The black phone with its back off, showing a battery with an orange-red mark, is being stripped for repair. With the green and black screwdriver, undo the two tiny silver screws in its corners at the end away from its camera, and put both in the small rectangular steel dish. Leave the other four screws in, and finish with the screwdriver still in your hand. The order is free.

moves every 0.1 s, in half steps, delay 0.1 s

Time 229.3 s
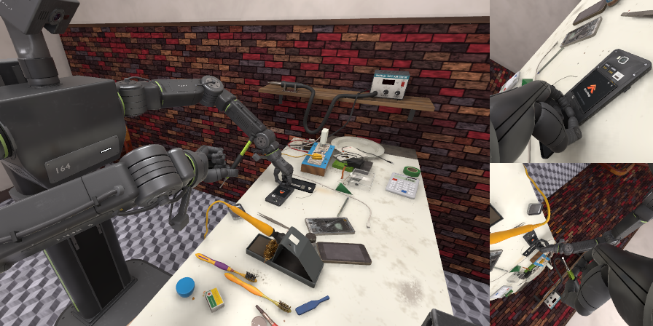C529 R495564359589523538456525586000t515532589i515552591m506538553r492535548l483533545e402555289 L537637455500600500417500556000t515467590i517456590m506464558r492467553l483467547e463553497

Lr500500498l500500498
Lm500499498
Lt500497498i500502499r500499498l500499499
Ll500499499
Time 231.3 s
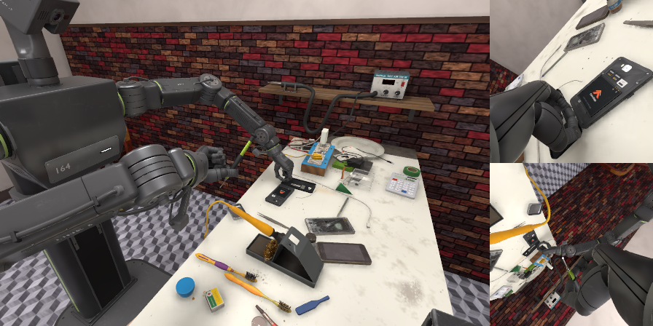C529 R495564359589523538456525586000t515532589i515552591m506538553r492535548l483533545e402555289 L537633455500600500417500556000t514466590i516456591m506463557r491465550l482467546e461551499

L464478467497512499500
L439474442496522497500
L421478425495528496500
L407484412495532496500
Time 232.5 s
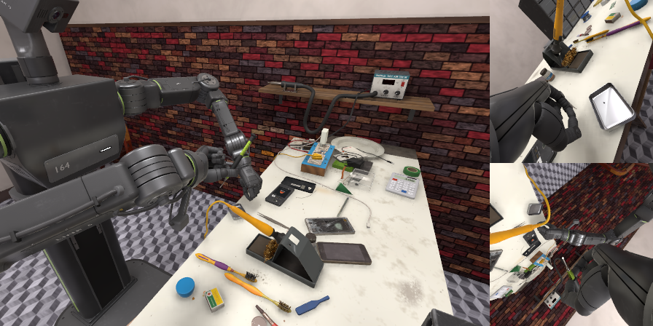C529 R495564359589523538456525586000t515532589i515552591m506538553r492535548l483533545e402555289 L501630420505599491450510586000t515466591i517457591m506463555r492464549l482466544e458551502

L448522451497514499500e520520478
L468516470t500498499i500502499m500500501r500500501e514516483
Lr500501501l500500501e507510492
Lm500500502r500501502
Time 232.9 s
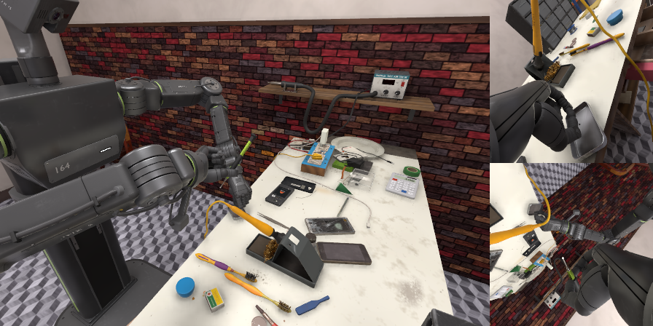C529 R495564359589523538456525586000t515532589i515552591m506538553r492535548l483533545e402555289 L493634412505599490457511590000t515466591i517457591m506463555r492464549l482466544e461554499

L497498499
hold
hold
L497508499
L497518499
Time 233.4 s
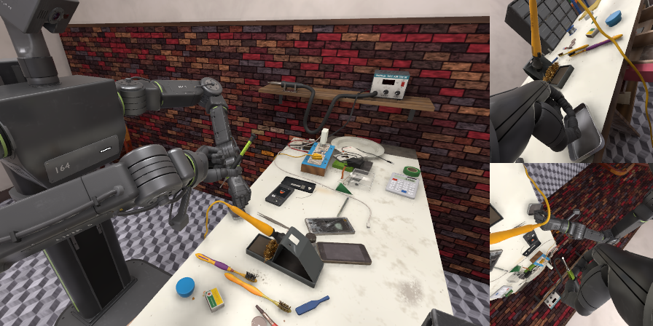C529 R495564359589523538456525586000t515532589i515552591m506538553r492535548l483533545e402555289 L493634412505599489457512590000t514466591i516457591m506463557r492465550l482466545e462555499

L497522499
L499520498
L499514498
L497510499
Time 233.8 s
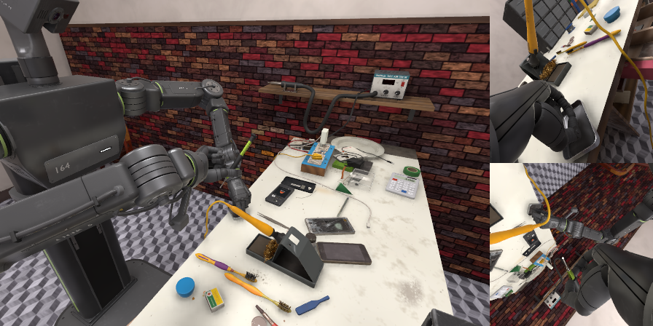C529 R495564359589523538456525586000t515532589i515552591m506538553r492535548l483533545e402555289 L493637412505599489457512590000t514466591i516457591m506463557r492465550l482466545e462556498

hold
hold
hold
Ll500500501
Lt500499500i500501500l500500501
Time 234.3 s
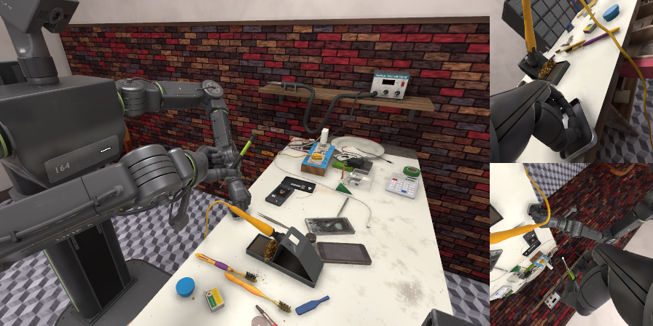C529 R495564359589523538456525586000t515532589i515552591m506538553r492535548l483533545e402555289 L493638412505599489457512590000t514466591i516457591m506463557r492465550l482466545e462557497

Lt500501500i500499500l500500499
Lt500502500i500498500l500500499
Lt500503500i500497500
Lt500503500i500497500
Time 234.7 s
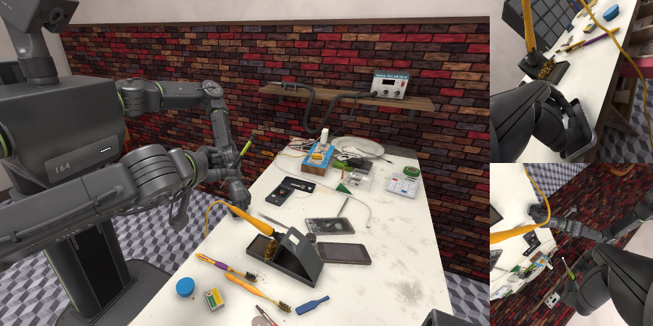C529 R495564359589523538456525586000t515532589i515552591m506538553r492535548l483533545e402555289 L493638412505599489457512590000t514467591i516456591m506463557r492465551l481466545e462557497

Lt500506500i499494500m500500501r500500501l500500501
Lt500506500m500500503r500500502l501501502
Lt500505500i499495501m500501504l501501503
Lt500504500i499496501m500500504r500500502
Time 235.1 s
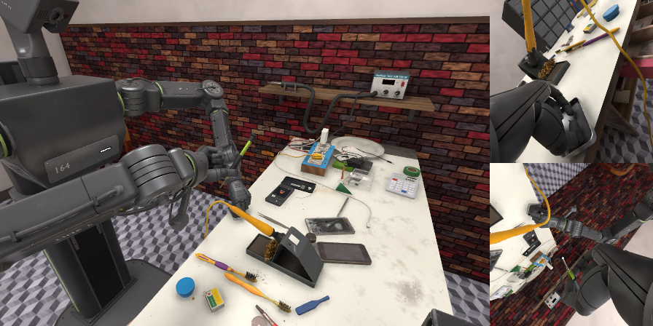C529 R495564359589523538456525586000t515532589i515552591m506538553r492535548l483533545e402555289 L493638412505599489457512590003t514472590i516451591m506463558r492465552l482467546e462557497

Lr500500502l500501502
Li499497501l500500501
L498500501t500501500i499500500m500500501r500501502l500500502
L498492501t501496499i501505498m500500499r500501500l501500500
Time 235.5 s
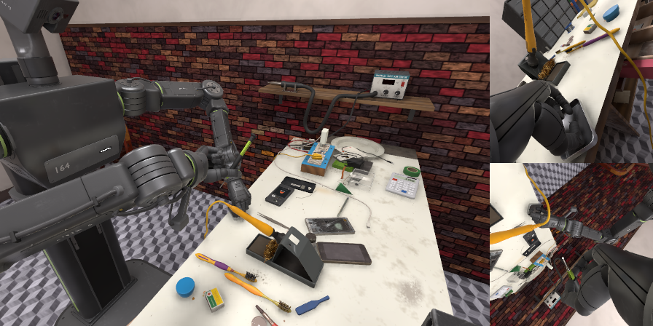C529 R495564359589523538456525586000t515532589i515552591m506538553r492535548l483533545e402555289 L493638412505599489457512590006t514474590i515448591m506463562r492465554l482467549e462557497

L498480501t501491496i502510495m500500497r500500498l501499498
L497464499t501488495i502512494l501500498
L497456499t499502502i499496502m500500502r500500502l500500502
L497464499t499506503m500501503r500500502l500500501
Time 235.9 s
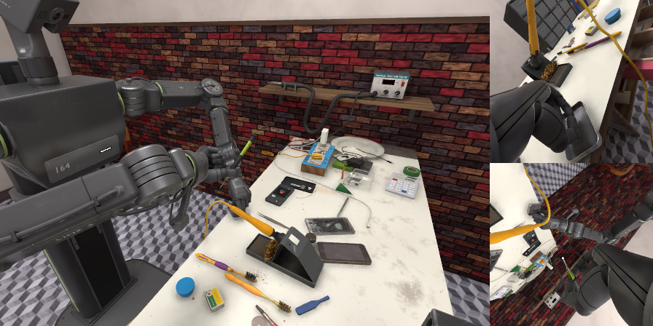C529 R495564359589523538456525586000t515532589i515552591m506538553r492535548l483533545e402555289 L493636412505599489457512590000t515467587i516456587m506463559r492466553l483467547e462556498

Ll500500502
Lt500503501m499500501r500500501
hold
hold
L503484505495506498500
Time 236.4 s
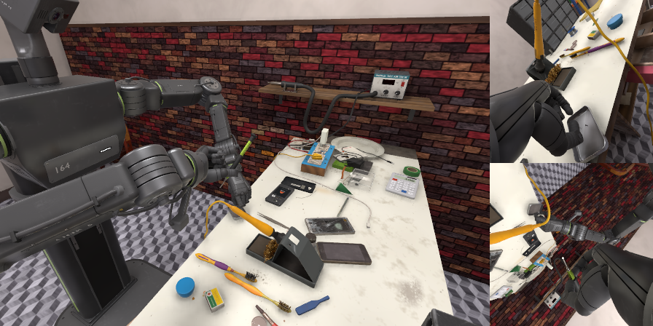C529 R495564359589523538456525586000t515532589i515552591m506538553r492535548l483533545e402555289 L493631412505599489457512590004t514473590i515449591m505464562r492466555l482467550e461554499

L508470511491510496500
L517452518485516494500
L522442524481520494500
L528432526478522494500
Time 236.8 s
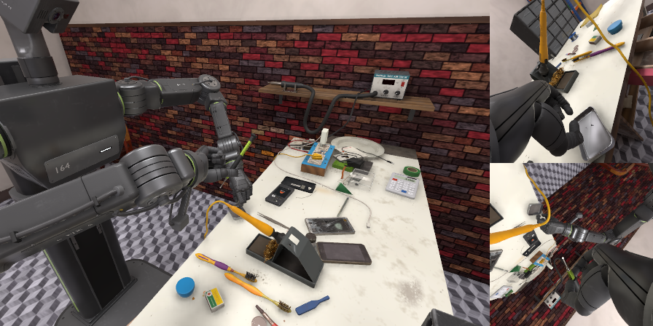C529 R495564359589523538456525586000t515532589i515552591m506538553r492535548l483533545e402555289 L494628413505599485462516591004t514473590i515449591m505464562r492466556l482467550e459552501

L531426529473524492500
L529422528473526492500
L526424527473526492500
L523434522477522492500
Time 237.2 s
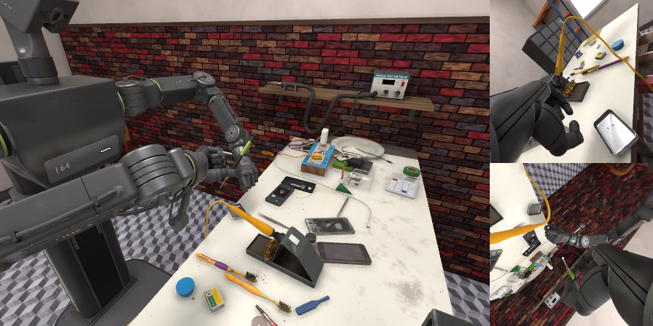C529 R495564359589523538456525586000t515532589i515552591m506538553r492535548l483533545e402555289 L499617418506596472474528592004t514473590i515449591m505464562r492466556l482467550e453550506

L518448516481518494500
L510464510486512496500
hold
hold
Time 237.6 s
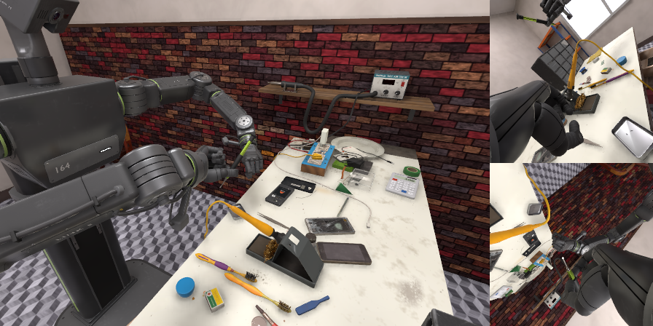C529 R495564359589523538456525586000t515532589i515552591m506538553r492535548l483533545e402555289 L503607420506592461486540591004t514473590i515449591m505464562r492466556l482467550e451550508

hold
hold
hold
hold
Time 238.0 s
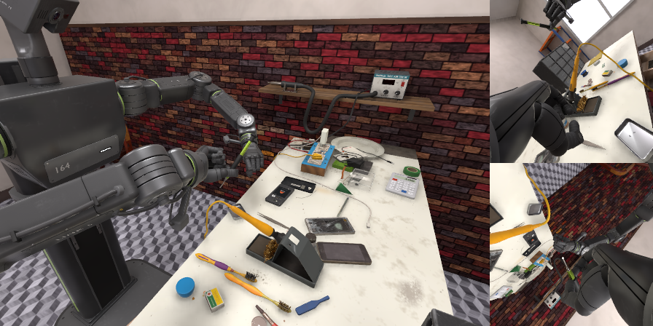C529 R495564359589523538456525586000t515532589i515552591m506538553r492535548l483533545e402555289 L503606421506591459487541590004t514473590i515449591m505464562r492466556l482467550e451550508

hold
hold
hold
hold
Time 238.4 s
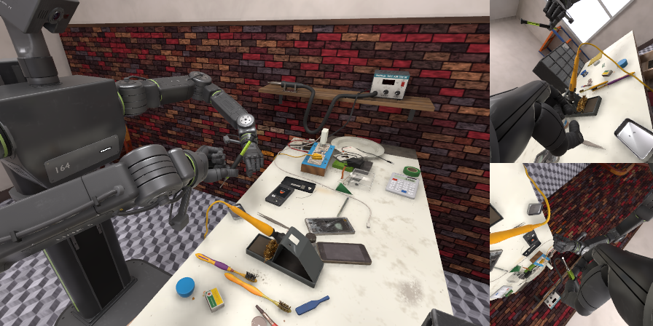C529 R495564359589523538456525586000t515532589i515552591m506538553r492535548l483533545e402555289 L503606421506591459487541590004t514473590i515449591m505464562r492466556l482467550e451550508

hold
hold
hold
hold
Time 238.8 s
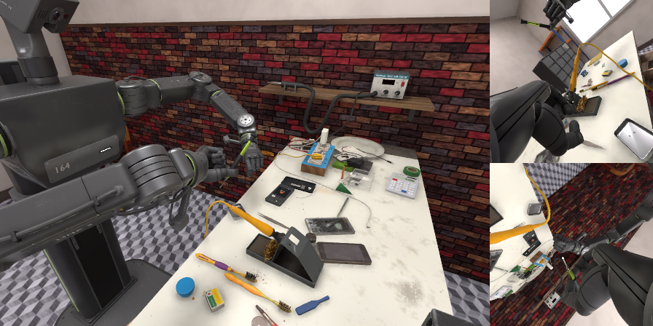C529 R495564359589523538456525586000t515532589i515552591m506538553r492535548l483533545e402555289 L503606421506591459487541590004t514473590i515449591m505464562r492466556l482467550e451550508

done
